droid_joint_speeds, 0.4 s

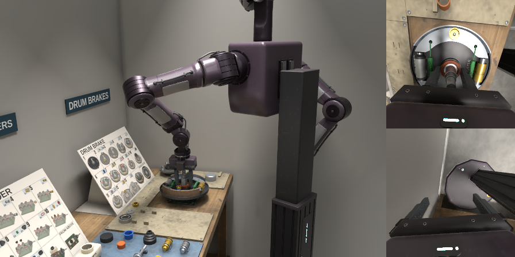R joints -56 1 1 92 0 -35 135, 27 -233 727, 0 -1 -100, -71 71 -1, 110. L joints 71 56 -117 118 -49 -28 81, 304 198 927, 4 -7 -100, -88 -48 0, 49. Torso joints 924. Base. Camera -675 1167 1502, 67 -70 -24, -73 -68 -2

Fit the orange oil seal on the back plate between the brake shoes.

[0.01, 0.00, 0.00, -0.01, 0.00, 0.00, 0.00, 0.00, 0.00, -0.03, -0.03, -0.03, 0.03, 0.01, -0.01, 0.64, 0.002, 0.000, 0.000, 0.000]
